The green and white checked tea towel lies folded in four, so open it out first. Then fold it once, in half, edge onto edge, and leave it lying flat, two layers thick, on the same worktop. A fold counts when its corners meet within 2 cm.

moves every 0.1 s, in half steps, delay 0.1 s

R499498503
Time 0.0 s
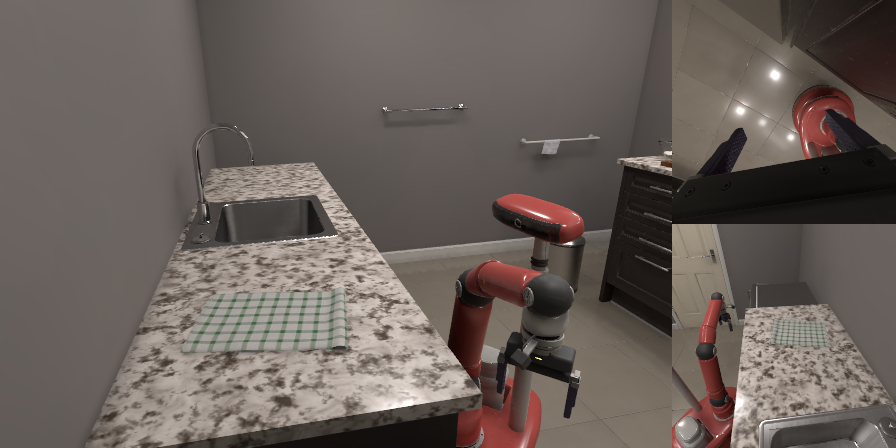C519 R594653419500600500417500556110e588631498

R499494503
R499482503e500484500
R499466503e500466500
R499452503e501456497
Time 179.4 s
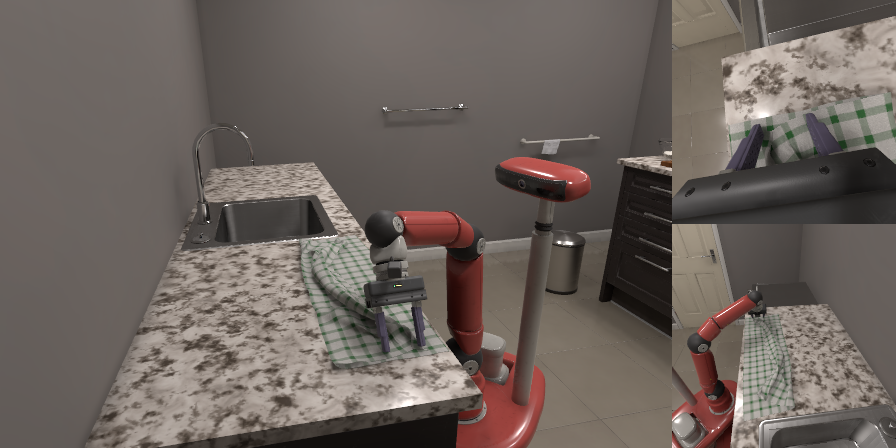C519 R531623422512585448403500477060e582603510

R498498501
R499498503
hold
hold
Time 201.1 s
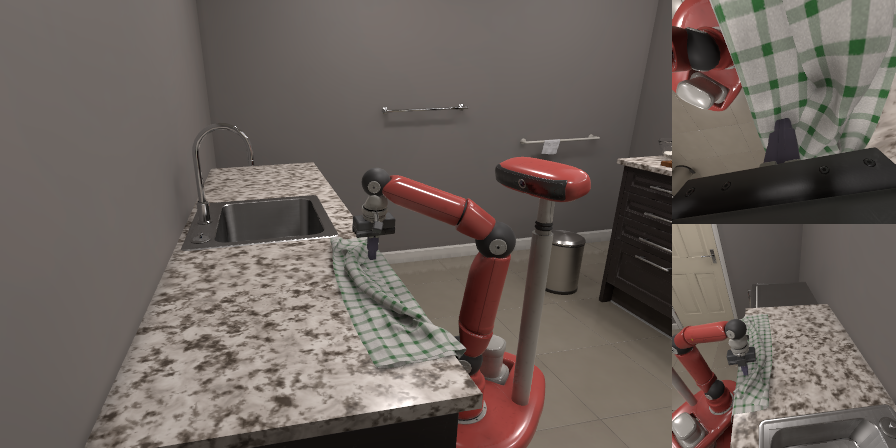C519 R523625534496599514403499474000e603604512

R498502501
hold
hold
hold
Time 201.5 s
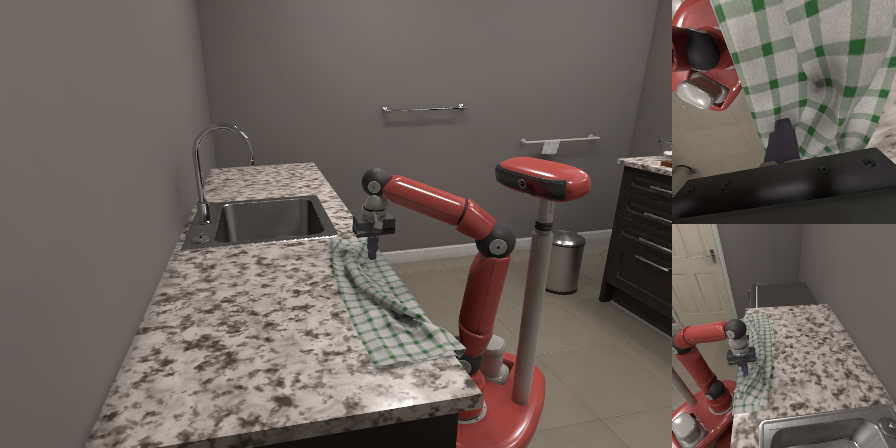C519 R523625534496599514403500474000e603604512

hold
hold
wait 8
R499470498497502507510
R496440493494504513540
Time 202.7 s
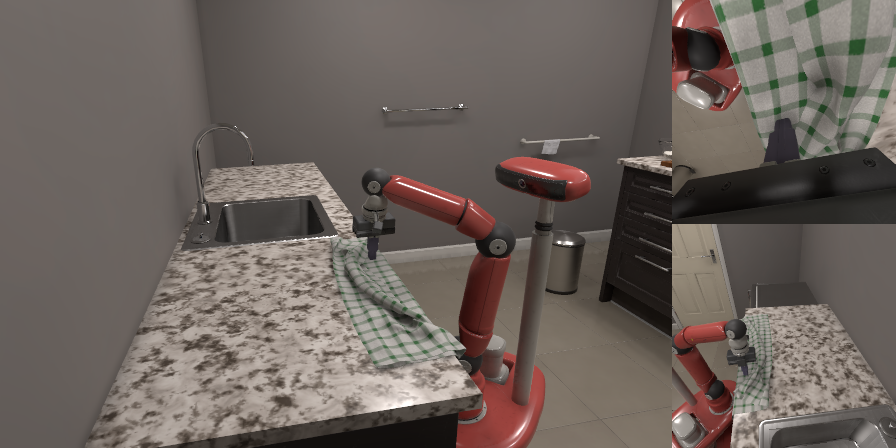C519 R523625534496599514403500474000e603604512

R486430478494506516540
R474442467493504514526
R478466474497502509500
hold
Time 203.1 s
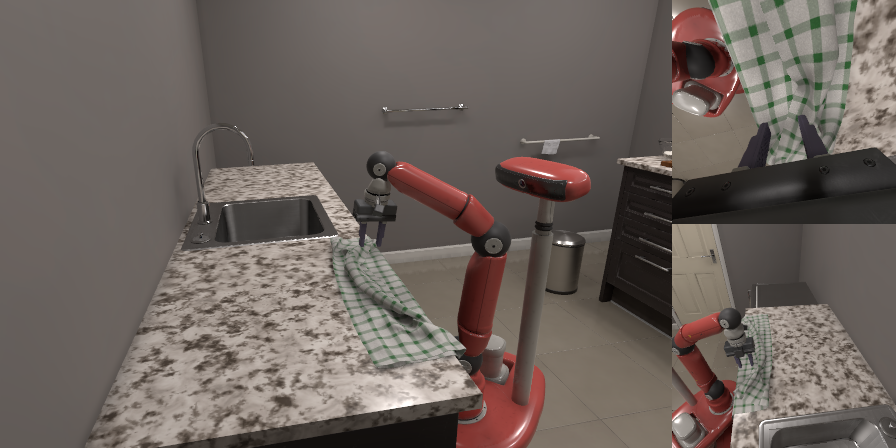C519 R521612530486599509403489478044e599604513

hold
hold
hold
R506500513499508513500
R513498527497516525500e554508480
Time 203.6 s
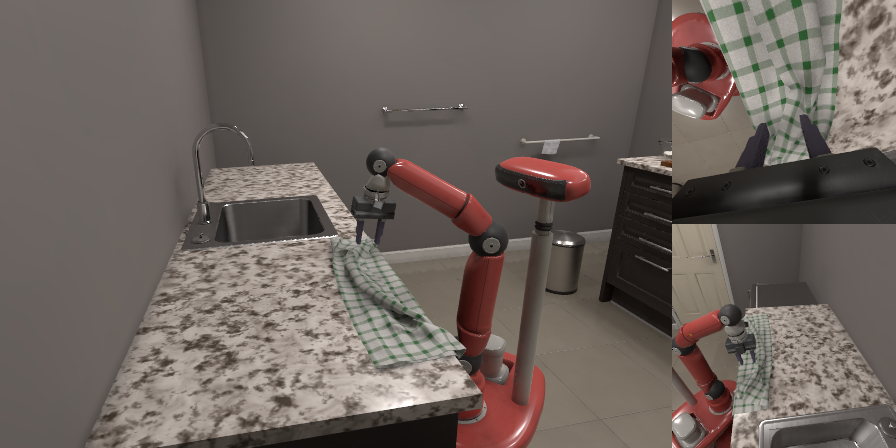C519 R519611529484598509403486478044e600604513

R519496533496518531500
R518498531498518530497
R516500532499518532500e560518471
R519500533499518532500e558520468
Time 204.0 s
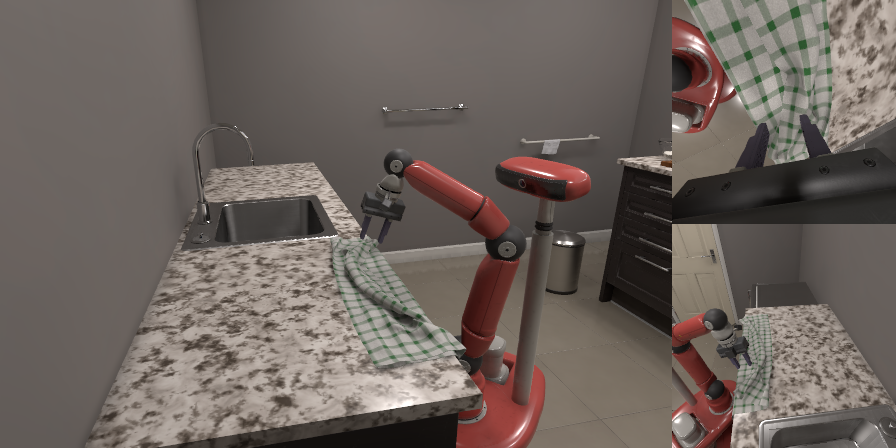C519 R523610536465593510407465491041e613607508

R519500533498518530500
R518502531496518531500
R518506531497518533500
R518508529498518530497
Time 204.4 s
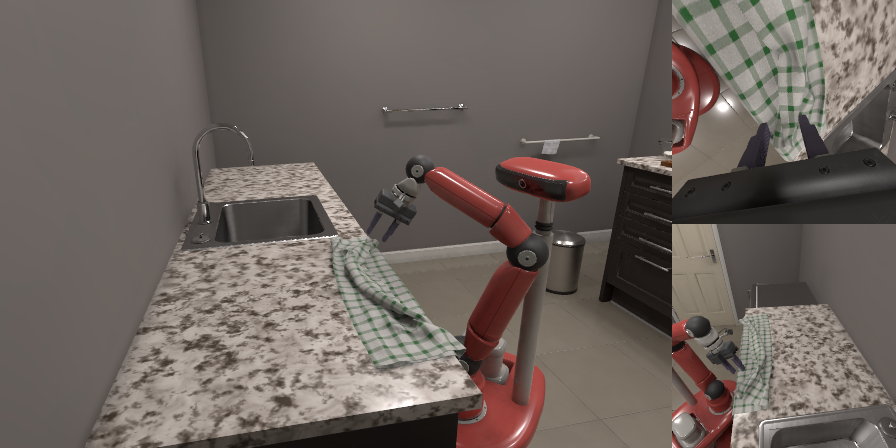C519 R527611542446583514417445504041e626612503

R518512529498520530500
R518514529498518530500
R520516528498518530500e548536464
R517516527498518527500e540536462
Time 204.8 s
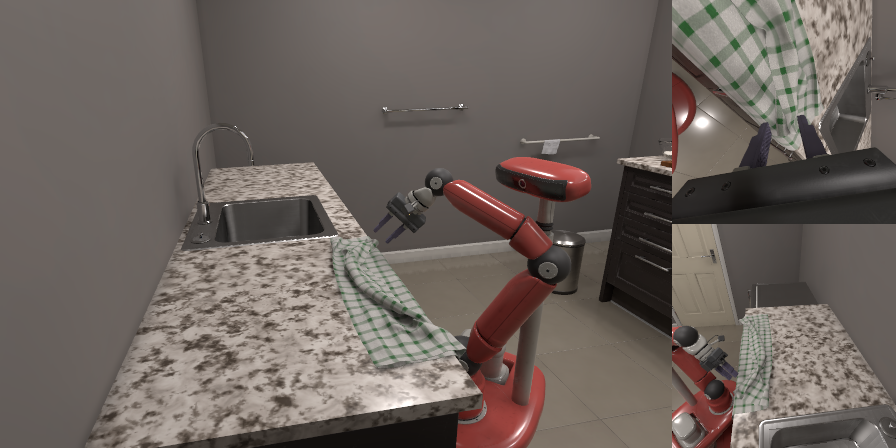C519 R531613548433571520430430514038e634617498

R511510517499512517500e525524477
R502504506500504507500e511510491
hold
hold
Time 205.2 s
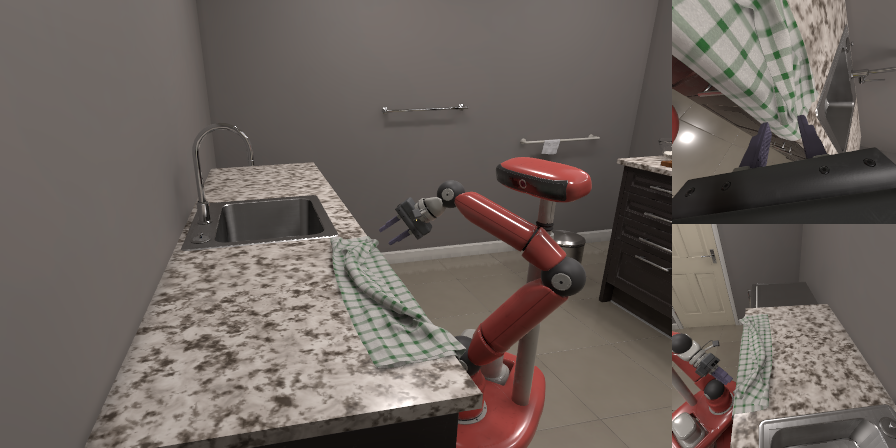C519 R534615552425561526442421521038e640622493

hold
hold
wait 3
R488490482486514493506
R480478461472526487514
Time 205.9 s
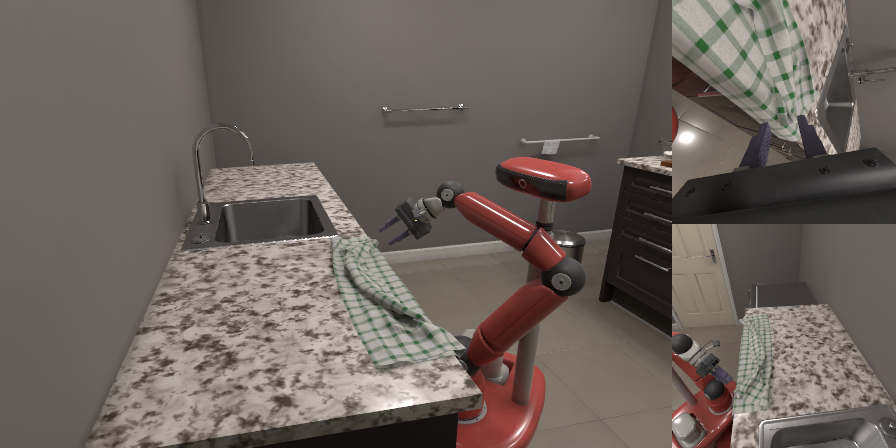C519 R534615551426562526442421522040e638621492

R475474450466532484500
R477472450466532484507
R475474447465534482500
R469478441465534482510e428472496
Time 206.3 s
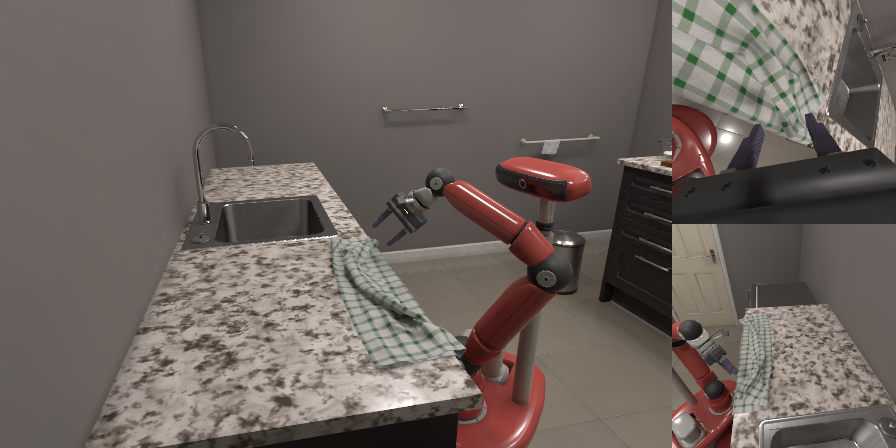C519 R530610542438574525442435549059e627616490

R464486437466532484500e432474501
R461494435466532484511e436478508
R453502428466532484500e439478516
R445506419464532485510e438480521
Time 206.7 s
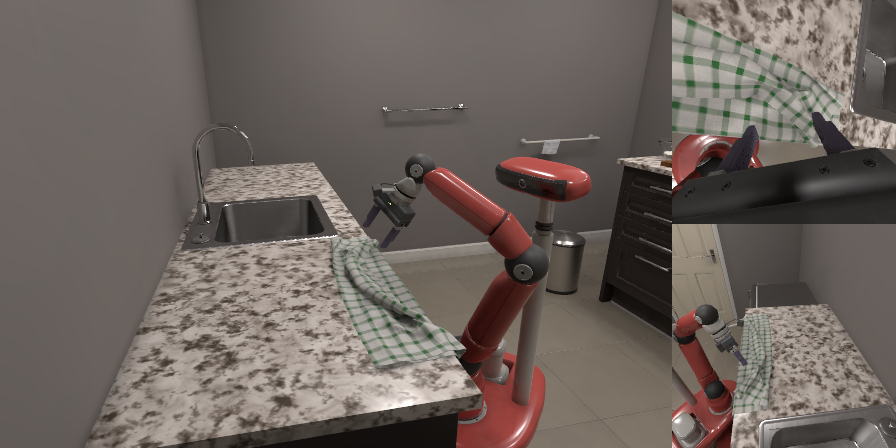C519 R523607529453586518450457576080e613610490

R443506415464532485500e436480527
R443506415466534484510e435482532
R445512414466534484500e438484537
R448520415469530485500e443488541
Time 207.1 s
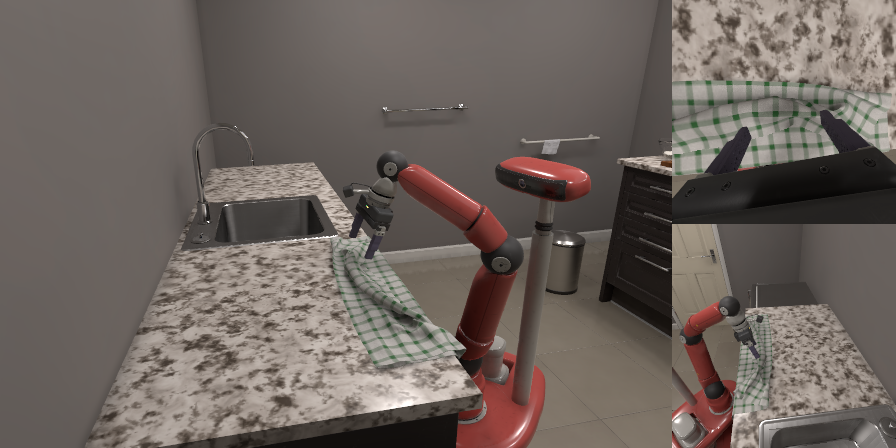C519 R512608511467594506468483593100e599606496

R455536419481520481500e447490544
R466550429495508477500e451492546
R480556451501500480500e465496534
R492552477502498484500e483498518
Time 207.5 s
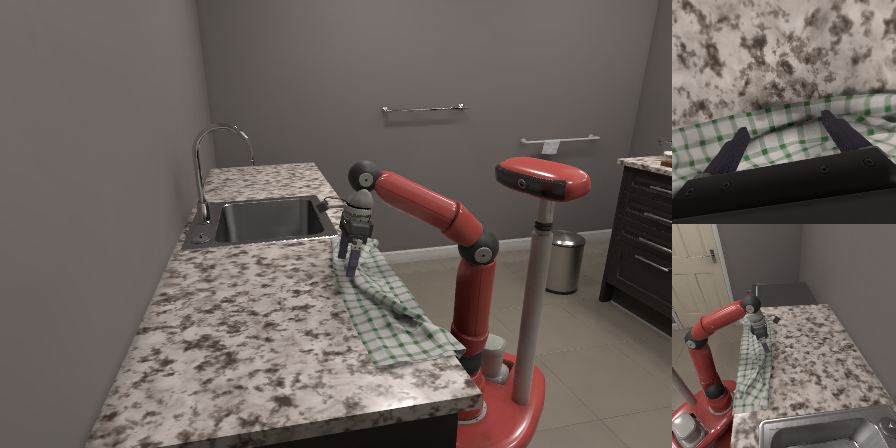C519 R503615494481598497481499598100e587604505

R499532491
R501512497501500497500
hold
hold
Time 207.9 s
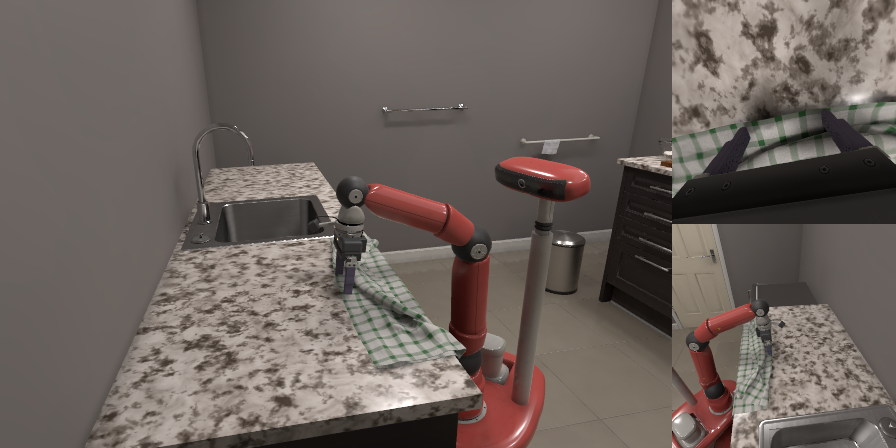C519 R502622491488599498481499598100e585603507

hold
hold
R500498504
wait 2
R501500502
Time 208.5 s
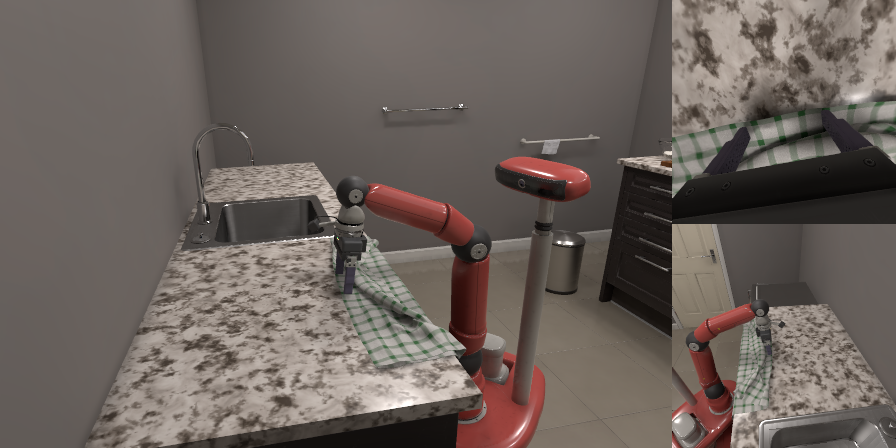C519 R502622491488599498481500598100e585603507

hold
hold
R499502503
R499506503
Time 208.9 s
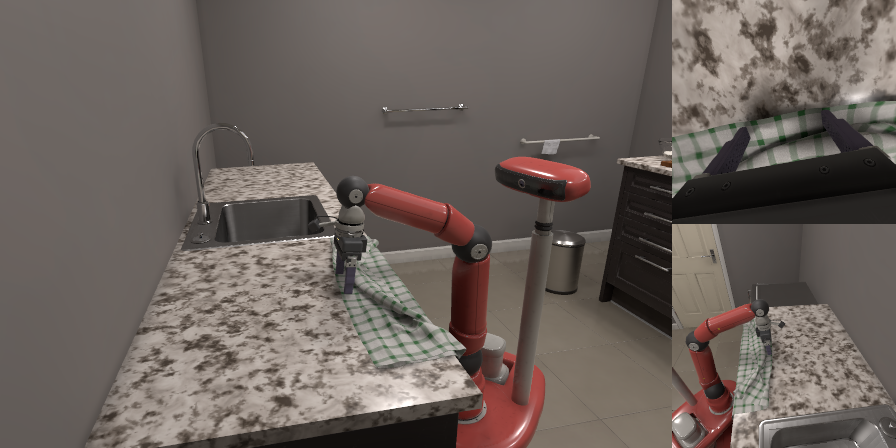C519 R502622491488599498481500598100e585603507

R501510502
R501510502
R501510502
R500512500
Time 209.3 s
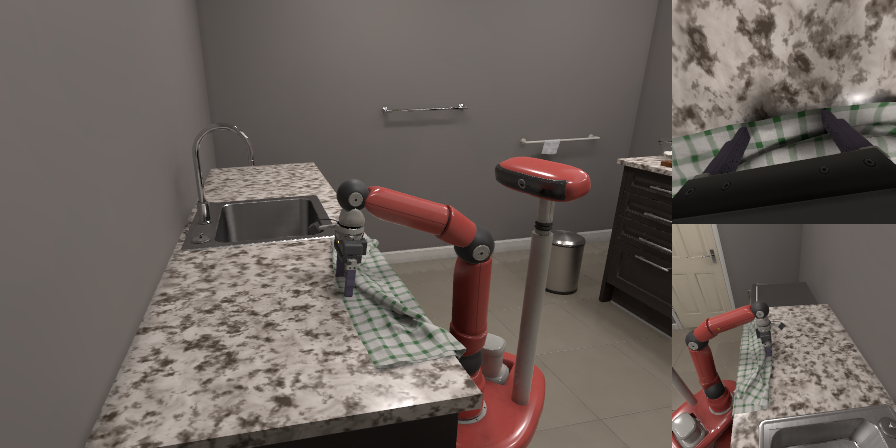C519 R502624491488599498481500598100e587604505

R501500502
hold
R498500501
hold
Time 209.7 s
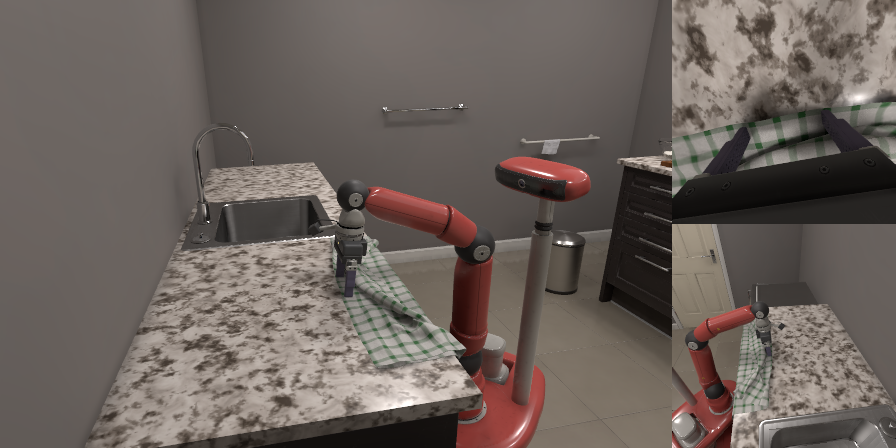C519 R503624491488599498481500598100e587604505

hold
hold
R499504503
R501508502
R512508504
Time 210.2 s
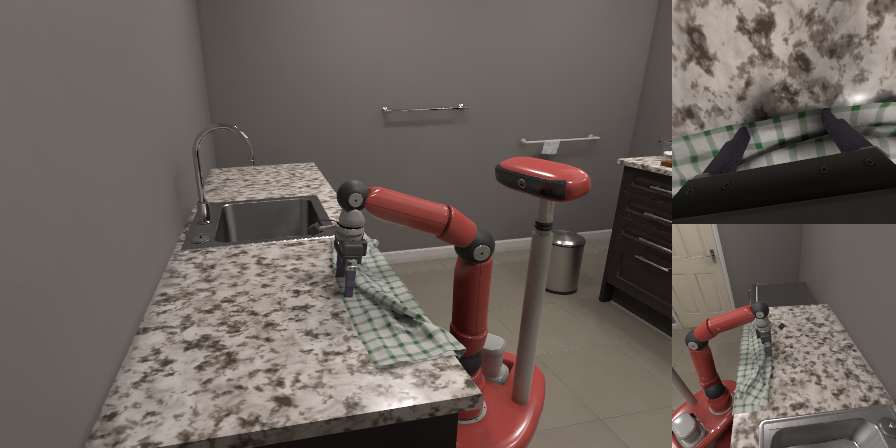C519 R502624491488599498481500598100e587603505

R523506506
R530506507
R528506506
R519506504
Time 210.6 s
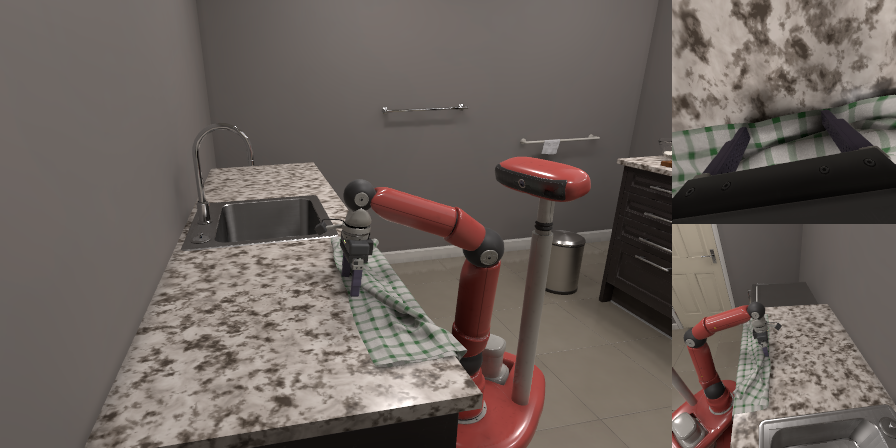C519 R508624492488599498481500598100e592604500

hold
hold
hold
hold
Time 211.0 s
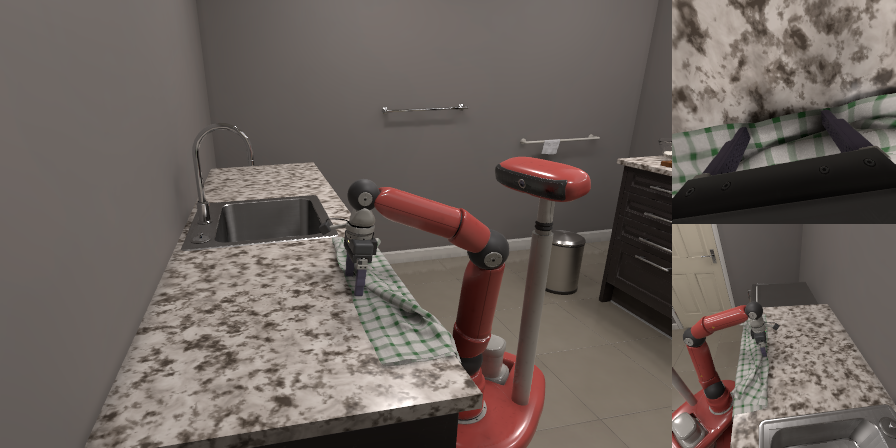C519 R509624492488599498481500598100e593605499

hold
hold
hold
hold
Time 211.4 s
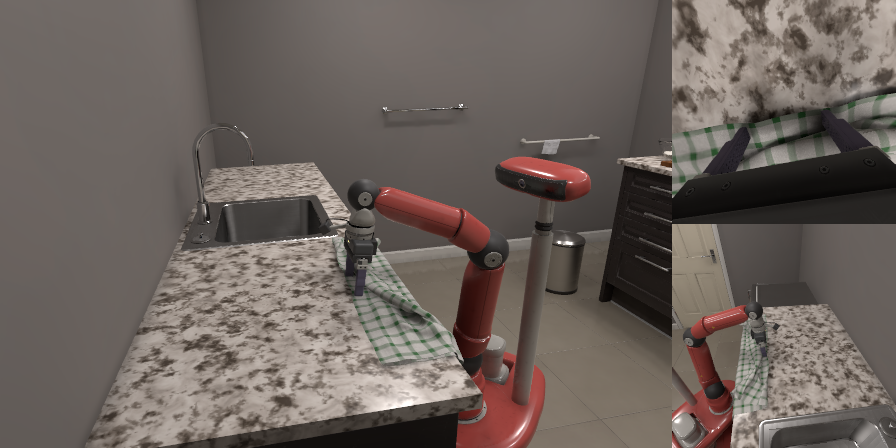C519 R509624492488599498481500598100e593605499

hold
hold
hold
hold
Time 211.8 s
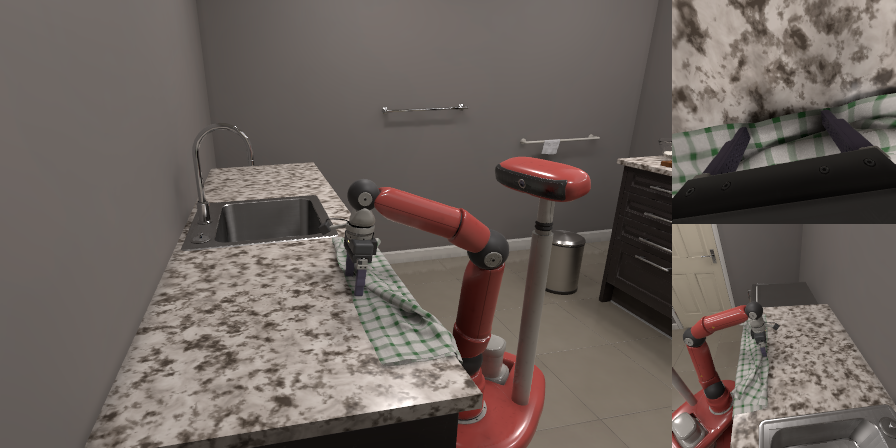C519 R509624492488599498481500598100e593605499

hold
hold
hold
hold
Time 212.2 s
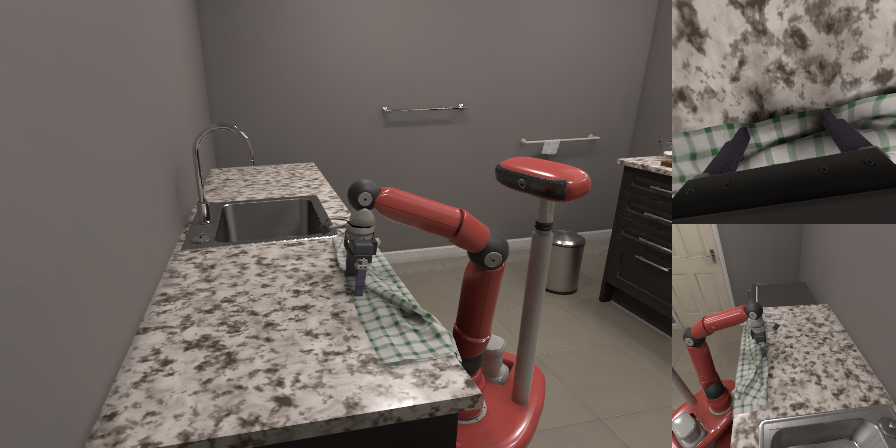C519 R509624492488599498481500598100e593605499

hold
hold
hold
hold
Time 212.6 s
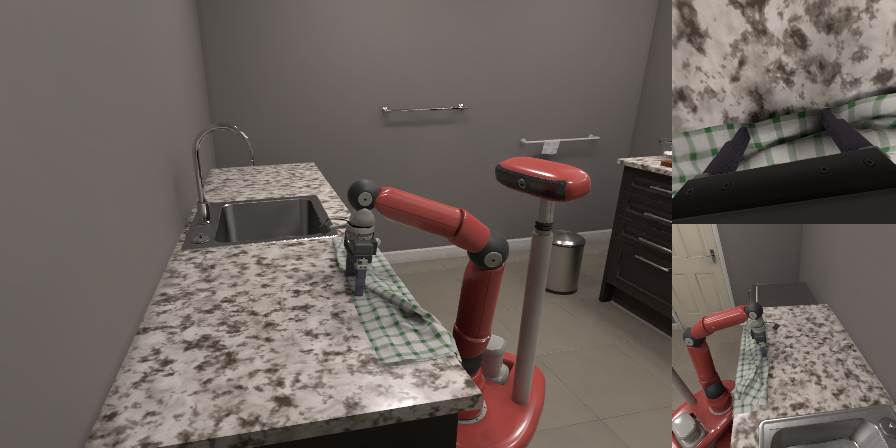C519 R509624492488599498481500598100e593605499

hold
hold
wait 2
R515506505
R533506507
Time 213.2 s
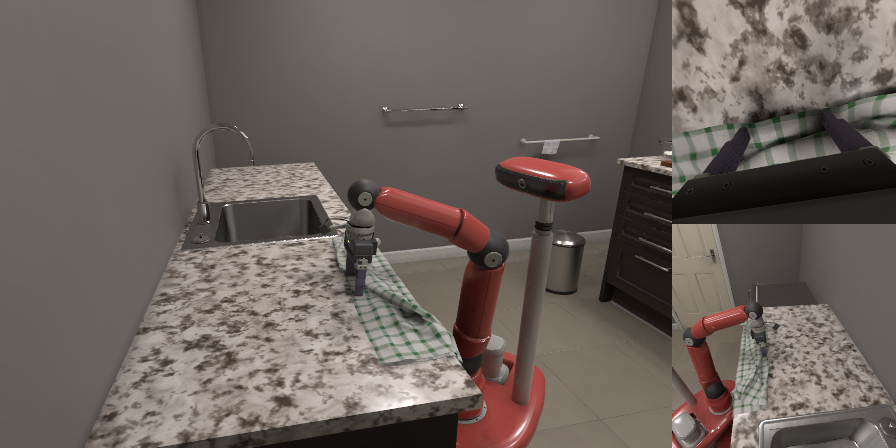C519 R509624492488599498481500598100e594605498

R544506510
R541506509e536512467
R526506507e521508477
Re508504490
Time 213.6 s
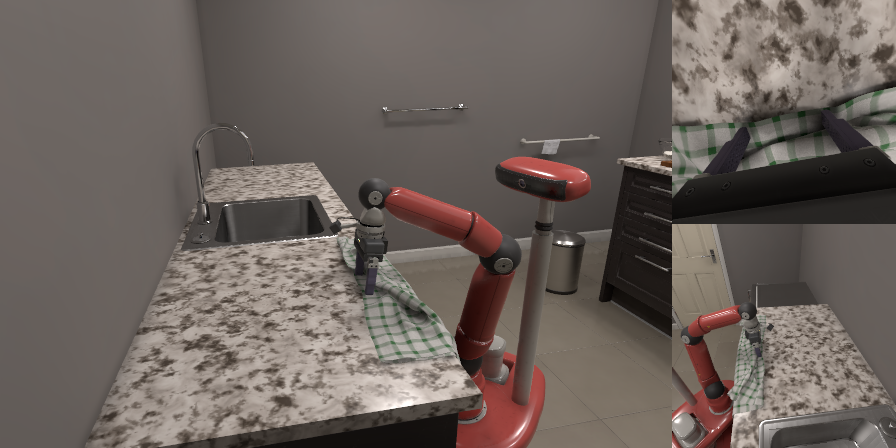C519 R516624494488599498481500598100e600606494

R499506503499500498500
R499506503
hold
hold
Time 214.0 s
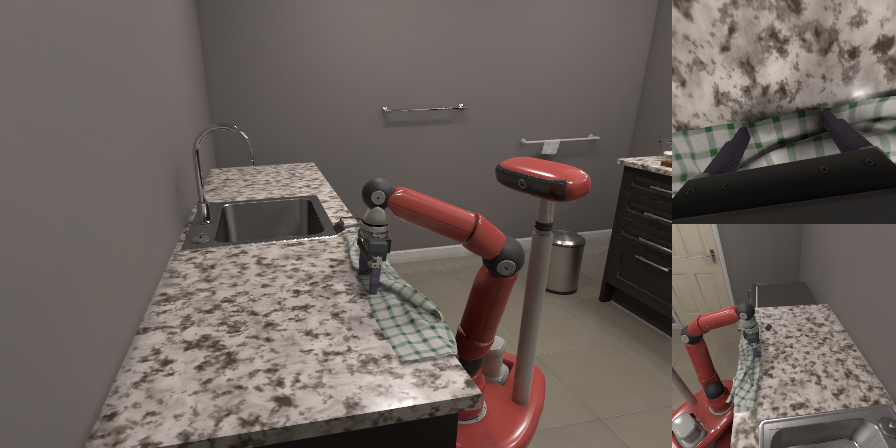C519 R517624494488599498481500598100e601607493

hold
hold
hold
hold
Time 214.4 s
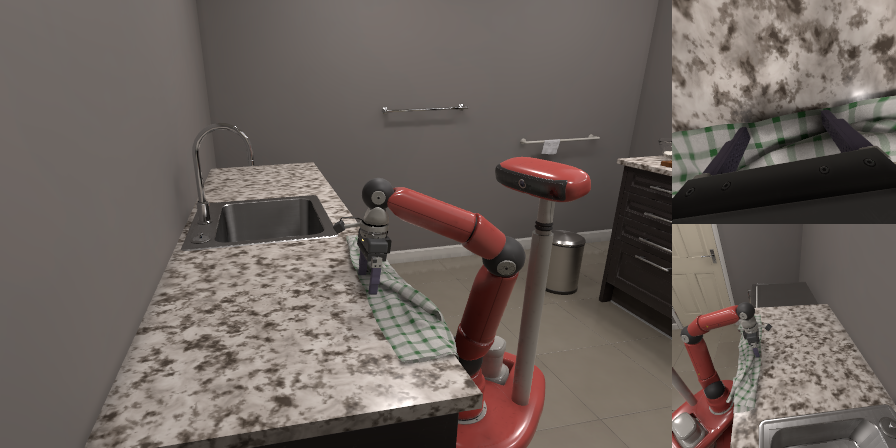C519 R517624494488599498481500598100e601607493

hold
hold
hold
hold
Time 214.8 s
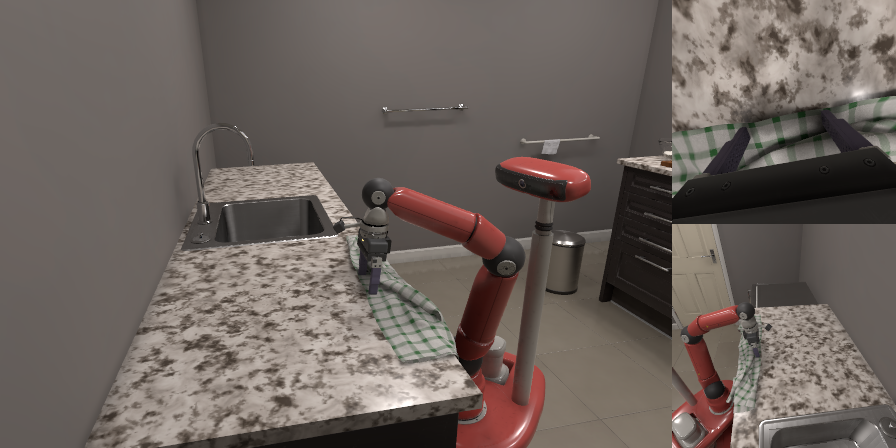C519 R517624494488599498481500598100e601607493

hold
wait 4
R480506499500496500500
R463506495500494500500
R452506493500492500500
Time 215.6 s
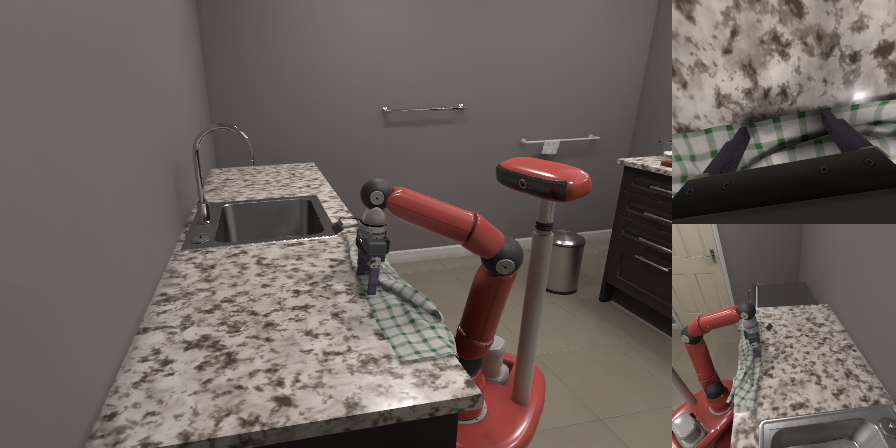C519 R514624493488599497479500598100e598606495

R455508493500494500500
R469506496500496500500
hold
hold
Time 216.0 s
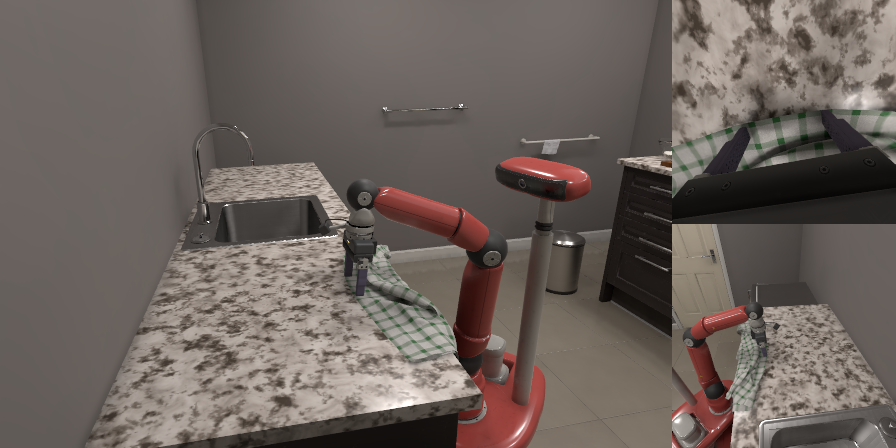C519 R508624492489599497476500597100e593604500

hold
hold
hold
hold
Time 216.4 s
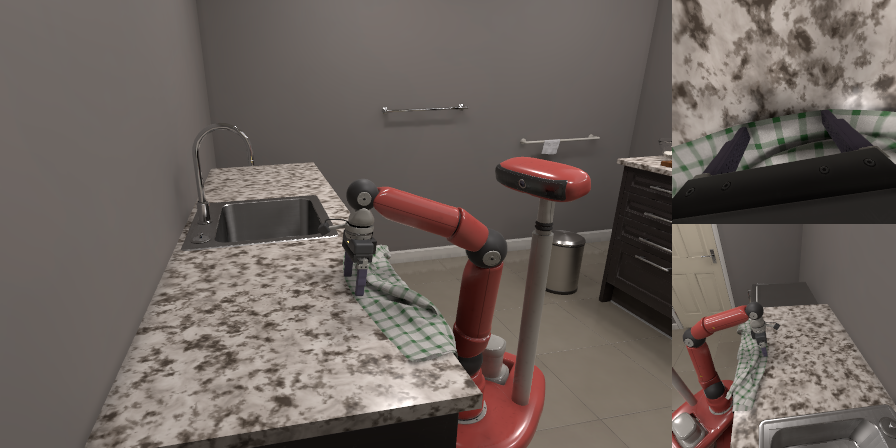C519 R508624492489599497476500597100e593604500

hold
hold
hold
hold
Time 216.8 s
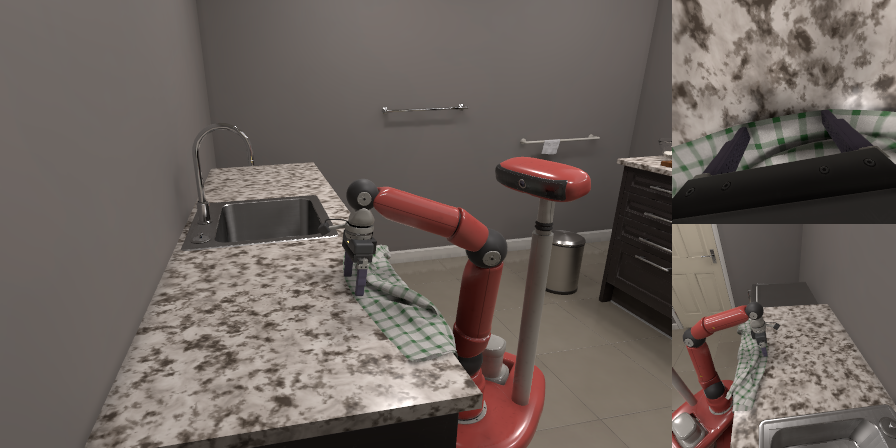C519 R508624492489599497476500597100e593604500

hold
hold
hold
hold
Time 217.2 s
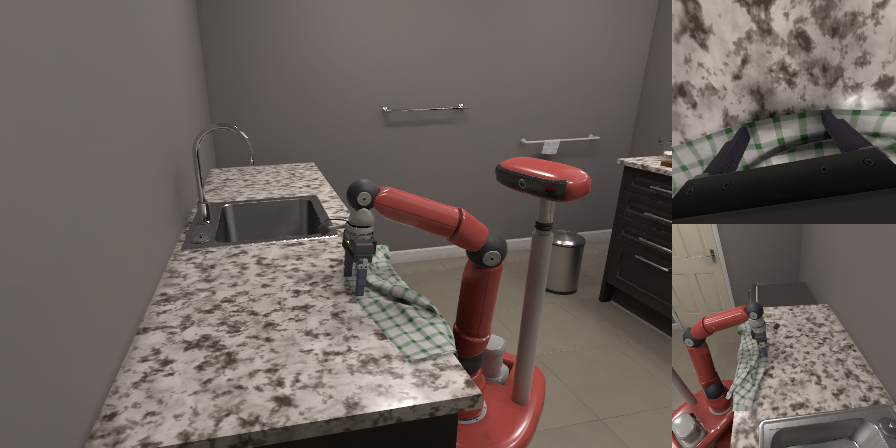C519 R508624492489599497476500597100e593604500

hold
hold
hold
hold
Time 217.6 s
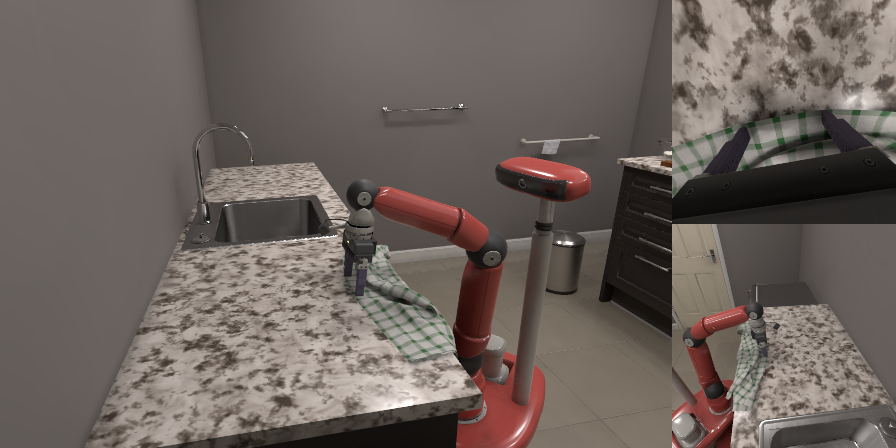C519 R508624492489599497476500597100e593604500

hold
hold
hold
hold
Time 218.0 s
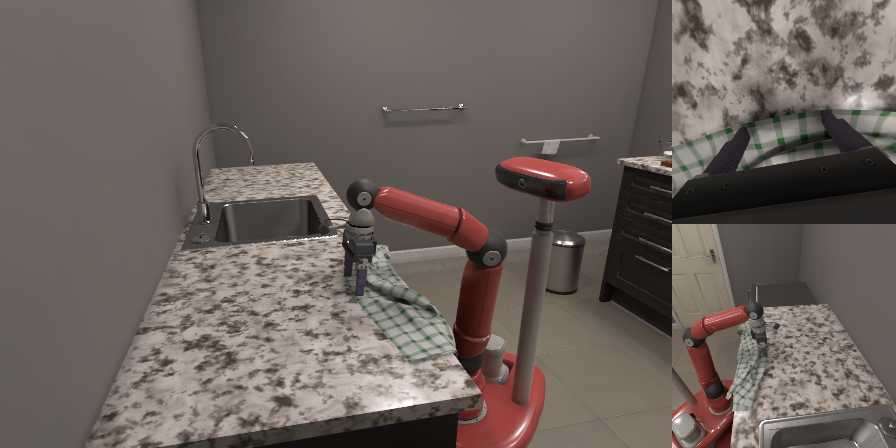C519 R508624492489599497476500597100e593604500

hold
R502478477497492509490
R509454451495484518490e520504480
R523458418496480517480e527506471
R532478398498482511471e529508472
